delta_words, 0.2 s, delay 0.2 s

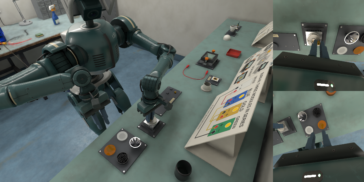R -149 513 394, 24 94 -24, -71 1 -70, 24. L 43 594 481, 0 100 0, -76 0 -65, 11. Base. Camera 671, -2 66 75, 100 3 0

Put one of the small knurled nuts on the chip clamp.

R right 0 L down 4 close 4 B500500500
